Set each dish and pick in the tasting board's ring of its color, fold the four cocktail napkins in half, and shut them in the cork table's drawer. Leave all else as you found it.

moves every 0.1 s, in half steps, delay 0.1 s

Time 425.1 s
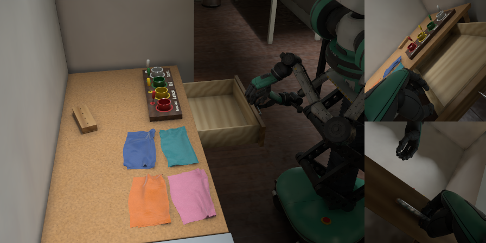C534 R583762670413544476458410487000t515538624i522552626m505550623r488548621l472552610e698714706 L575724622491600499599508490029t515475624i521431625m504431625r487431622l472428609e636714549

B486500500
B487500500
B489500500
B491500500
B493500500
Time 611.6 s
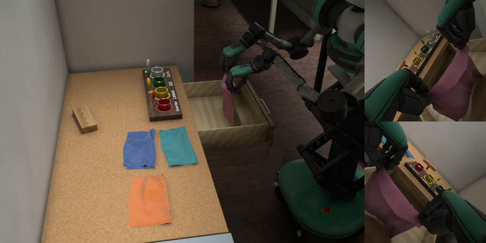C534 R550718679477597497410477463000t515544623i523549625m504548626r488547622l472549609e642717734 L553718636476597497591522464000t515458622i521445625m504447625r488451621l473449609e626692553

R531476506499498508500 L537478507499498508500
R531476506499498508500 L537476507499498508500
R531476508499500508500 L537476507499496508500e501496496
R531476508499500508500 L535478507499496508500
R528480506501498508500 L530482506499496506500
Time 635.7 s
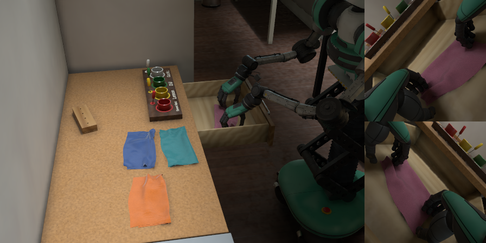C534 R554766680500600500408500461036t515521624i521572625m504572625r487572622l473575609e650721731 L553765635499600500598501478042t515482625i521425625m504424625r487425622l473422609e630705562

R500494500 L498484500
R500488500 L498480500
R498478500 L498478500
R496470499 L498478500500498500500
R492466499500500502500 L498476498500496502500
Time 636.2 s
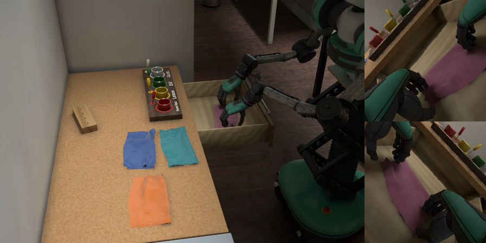C534 R554764680500600500408500461036t515521624i521572625m504572625r487572622l473575609e649721731 L553761635499600500598501478042t515482625i521425625m504424626r487425622l473422609e630703562

R492468501499500504500 L500474498
R492466501 L500474498499496504500
R492466501499500504500 L500474498
R490466501499500504500 L500474498499496504500
R490470501499500504500 L498474498
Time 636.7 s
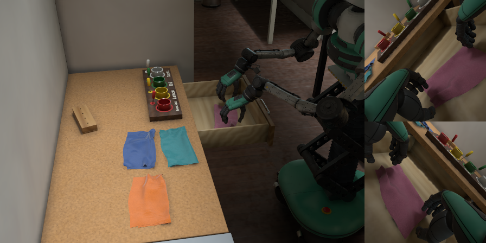C534 R552756681498600500408498461036t515521624i521572625m504572625r487572622l473575609e647720732 L553755634497600500598503481042t515482625i521425625m504424625r487425622l473422609e630703560

R492474501499500504500 L500478500500498502500
R494480501 L500482500500498502500
R496486499 L500488500
R498490500
hold
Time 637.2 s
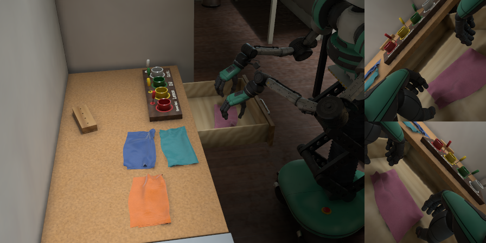C534 R549750681495600499408495461036t515521624i521572625m504572625r487572622l473575609e645719733 L552750634495600500598505483042t515482625i521425625m504424626r487425622l473422609e629702560

L500498500
hold
hold
R498488498499500504500t500499500i500501500m500501500r500501500l500501500 L500490498500500502500t500501500i500499501m500499500r500498500l500499500
R497474494499500506500t500494500i500507500m500507500r500507500l500506500 L499476496499498504500t500507500i500493501m500493500r500492500l500493500e495488491
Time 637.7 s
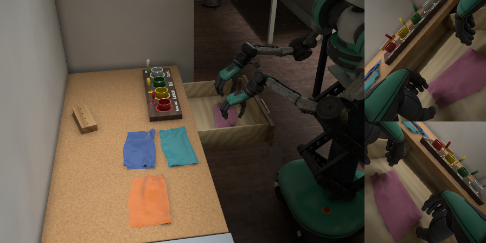C534 R549749681495600499408495461036t515521624i521572625m504572625r487572622l473575609e645719733 L552750634495600500598505483042t515482625i521425625m504424626r487425622l473422609e629702560

R492452487499500510500t500488500i500512500m500512500r500512500l500512500 L493454493499498510500t500512500i500488500m500488500r500487500l500488500
R486436480498502514500t500484500i500515500m500515500r500514500l500513500 L489438489498498512500t500512500i500488500m500488500r500488500l500490500
R480426471498502516500r500511500 L486430484498498514500
R475428460498502518500 L481428477498498516500l500498499
R468434454497502522500 L478434469497498520500
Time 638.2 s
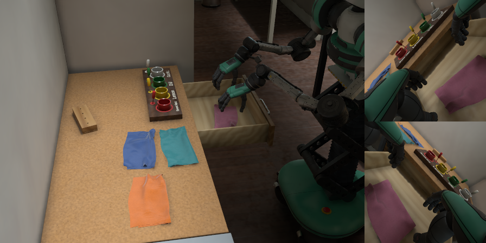C534 R546737677486599498409486462065t514507625i521587625m504587625r487587622l473589609e643719731 L550738632487599499598512485067t515494625i521412626m504412626r487411622l472410609e628698557

R464442447497502524500 L475440462497496524500
R463450445497502524500l500501500 L473446458497496526500
R463454445495502524500 L471450456497496524500e510482469
R468460454495500520500l500501500 L473458460497498520500
R473468462498500516500l500501500 L478466467500498516500
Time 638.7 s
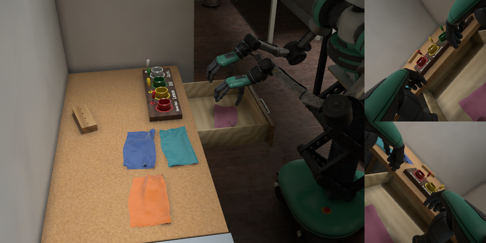C534 R537723664467594496412468464070t514504624i521589625m504589625r487589622l473591609e635720722 L543723622468595496594531487069t515495625i521411626m504411626r487411622l473412610e630694550

R481478475499500510500 L485478478500498512500
R488486482499500506500 L490486485
hold
R498498498500500502500
hold
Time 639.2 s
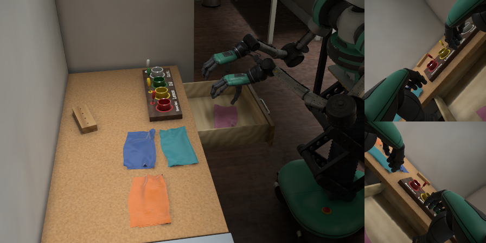C534 R532717658460591495415461464070t514504624i521589625m504589625r487589622l473591609e631720717 L539718617460592495591539488069t515495625i521411626m504411626r487411622l473412610e631692547

hold
hold
B501503500
B504511500
L500498498500500502500 B509522500
L499500494 B515535500
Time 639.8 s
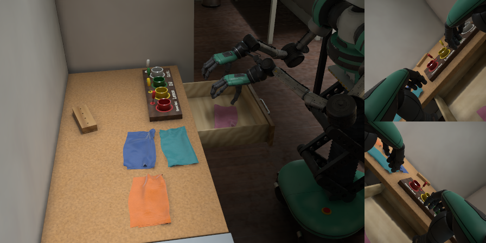C534 R532718657459591494416460464070t514504624i521589625m504589625r487589622l473591609e631720716 L539718616460592495591539488069t515495625i521411626m504411626r487411622l473412610e631693545

B519546499
B523555499
B525560499
B526563500
B526563499
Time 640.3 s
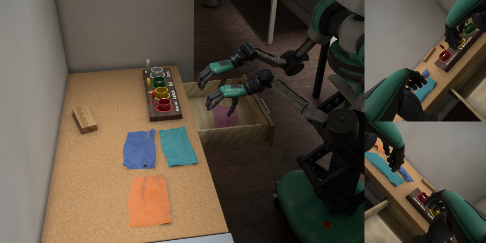C534 R525718632459591495415460464070t514504624i521589625m504589625r487589622l473591609e625720692 L532718592460591495591539488069t515495625i521411626m504411626r487411622l473412610e624693521

B525561499
B523557499
B520550500
B517540500
B512529500
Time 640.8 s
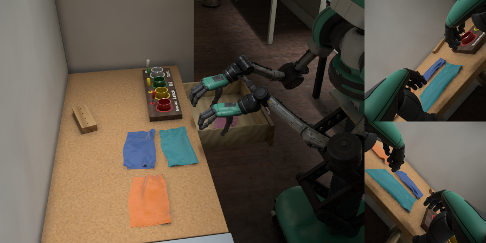C534 R517718601459591495415460465070t514504624i521589625m504589625r487589622l473591609e617720661 L524718560460591495591539487069t515495625i521411626m504411626r487411622l473412610e616693491

B507517500
hold
hold
hold
hold
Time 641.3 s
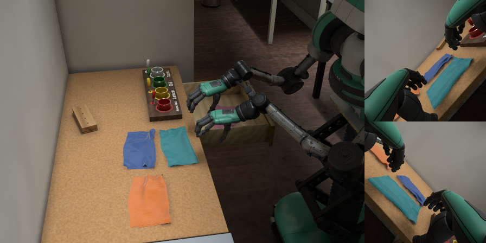C534 R515718593459591495415460465070t514504624i521589625m504589625r487589622l473591609e614720653 L521718552460591495591539487069t515495625i521411626m504411626r487411622l473412610e614693482

hold
R497504496t501498500i500502500m500502500r500503500l499503499 L499504496t500503500i500497500m500497500r500497500l499494498
R494510497i500503500m500503500l499504499 L497510496
R491520495500498500500t500498500m500503500r500503500 L493520493500498500500t500503500
R487528490502496500500 L489530489502496500500
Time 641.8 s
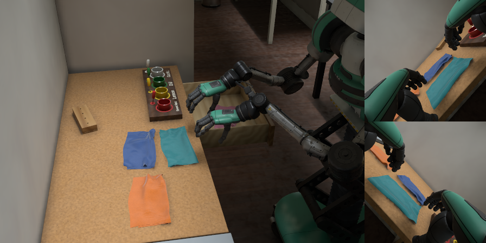C534 R514719593459591495415460465072t515503624i521590625m504590625r487591622l472592608e614720652 L521718552460591495591540487073t515497625i521409626m504409626r487409622l473409608e614693482

R483534488t500499500 L488536486502496500500
R481536488502496500500 L488536486502496500500
R481536488 L488536486502496500500
R481536490502496500500 L489538489502496500500
R483538490 L489538489
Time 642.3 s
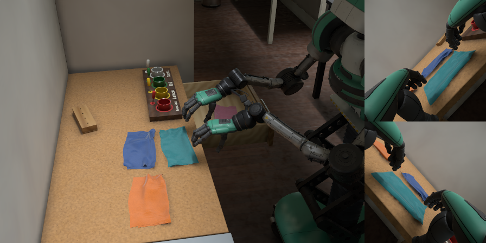C534 R510727590460591495416461461075t515501624i521592625m504592625r487593622l472593608e614720651 L518727549460592495591539491075t515499625i521408626m504408626r487408622l472407608e615696483

R487538490 L491540491502498500500
R491540493500498500500 L493538493
R494538497 L497538496e501508504
R496534500 L498534498e501506504
R498528500 L498526500e501506506
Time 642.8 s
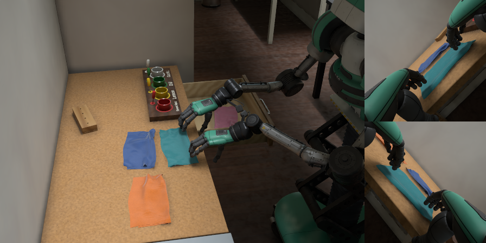C534 R507737588460591495417461460075t515501624i521592625m504592625r487593622l472593608e614720649 L516737547460592495592540493075t515499625i521408626m504408626r487408622l472407608e617699484

R500518500 L500518500e501506506
R502512500 L500510500
R500506500 L500504500
R500502500
hold
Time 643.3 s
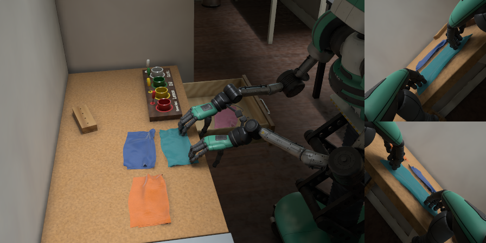C534 R506741588460591495417461460075t515501624i521592625m504592625r487593622l472593608e615721648 L516741547460591495591540493075t515499625i521408626m504408626r487408622l472407608e617700485

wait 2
Ri499500501
hold
R502498502 L502498502
Ri500499500
hold
R500500500 L500500500
hold
R500502500 L502502500
R504502500 L504502500
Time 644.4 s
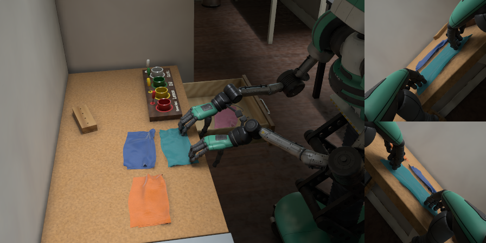C534 R507741588460591495417461460076t515501624i521592626m504592625r487593622l472593608e615721648 L516741547460591495591540493075t515499625i521408626m504408626r487408622l472407608e617700485

R506504501 L506504501
R506506503 L506506499
R504506502 L506506499
R504508502i501498500 Li500501500
Ri501497500 L502504500m501501500
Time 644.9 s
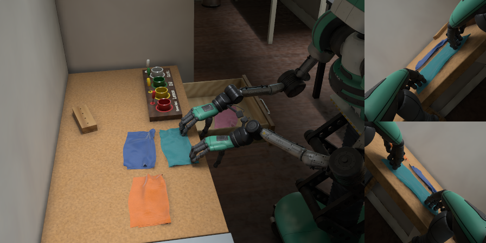C534 R507742589459591495417461460077t515501624i521595625m504592625r487593622l472593608e616721649 L517742547460591496591540493077t515499625i521406625m504407625r487408622l472407608e618700485

Ri501496500 Li500503500
Ri501495500 L500506500
Ri501494500 Li500504500
Ri500494501 Lm500502500
R500506500i500494501
R502506500i500493501 L502504500
R504506500i500493501m500499500 L504504500i499504501m500503500
R508508501 L506504501
R512506501i500492501m501498500 L510504501i500505501
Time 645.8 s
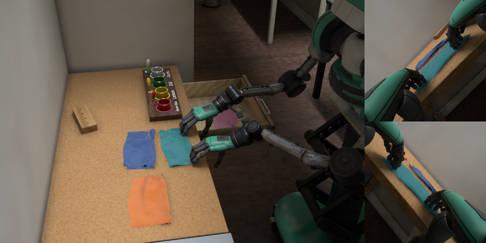C534 R508742589459591494418460460077t515501624i521595625m504593625r487593622l472593608e616722649 L517742547459591495591541493077t515499625i521406625m504407625r487408622l472407608e618701485

R518506502i501491501 L512506501m501503500
R520506500i501490501 L514506500i500506500
R520508500i501490501 L514504500
R518508500i501489502 L516506500i500506500m500504500
R518508502 L514506500
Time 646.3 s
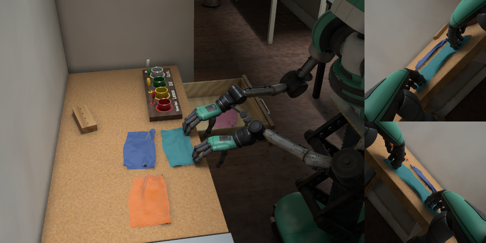C534 R511742589459591494418460460077t515501624i521595625m505592625r487593622l472593608e619723650 L519742547459591496591541493077t515499625i521407625m504407625r487408622l472407608e620701484

R516506502i500488502m499499501 L512506499
R514508500i500487501 L510506501
Ri500487501
R506508501i500486501 Li501505501m500505500
Ri501486500m500500499
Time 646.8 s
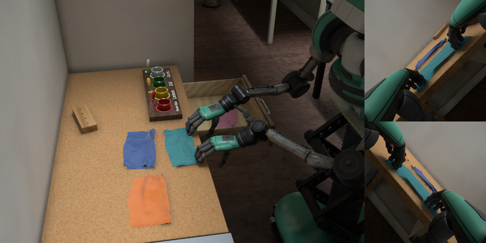C534 R514742589458591494418460460077t515501624i521595626m504592626r487593622l472593608e621723651 L522742548459591496591541493077t515499625i521408625m504407625r487408622l472407608e621702483

hold
Ri501486500
L504506499498500498500
Ri500487500 Lm499505500
L502506500
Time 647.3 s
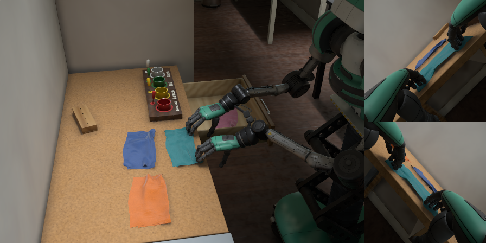C534 R514742589459591494418460460076t515501624i521593625m504592625r487593622l472593608e621723651 L522742548459591495591541492076t515499625i521407625m505407625r487408622l472407608e621702483

Li500506501
Ri500487501
R504508500
R506508501 L504506499
R508508501 L506506499
R512508501500502498500 L508506499
R516508502 L512506499498502498500i501505500
R518508502500502496500i500488501 L514506500
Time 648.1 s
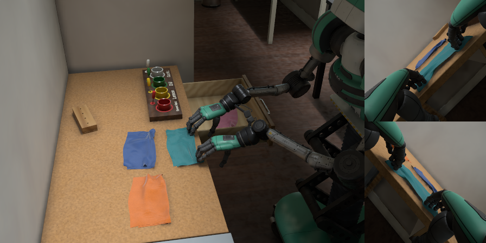C534 R515742589458591494417459461075t515501624i521591625m504592625r487593622l472593608e623724651 L522742548459591495591541492076t515499625i521408626m504408625r487408622l472407608e621702483

R520508502500502496500 L516506498498502498500
R520508502500502496500i500489501 L514506498499502496500
R520508502500502496500 L514506498499502496500
R518508502500502496500i500490500 L514506500499502496500m500503500
R516508502500502496500i500490500 L514506500498502498500
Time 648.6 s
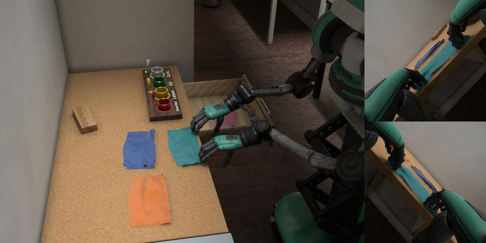C534 R519742590459591494416460463075t515501624i521591626m504592625r487593622l472593608e626725652 L525742548459591495591540490076t515499625i522408625m504408625r487408622l472407608e622701481

R516506502500502496500 L512506499498502498500
R514506502i500491500 L510506499498502498500
R510506501502502498500 L508506499i499505501m501502500
R506508501i501493501 L506506501
Ri501495501 L504506500
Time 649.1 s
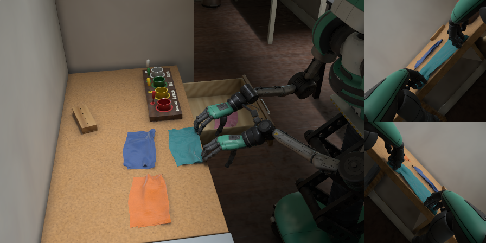C534 R522742590459591495416460464074t515501624i521588625m504592625r487593622l472593608e628726652 L527742548459591495591540488076t515499625i522408625m504409625r487408622l472407608e624701480

R502506500500500496500i501496501
hold
Ri501496500
Ri501497500 Li500506500m500501500
R500502500i501498500 L502502500
R500496500 L502496500
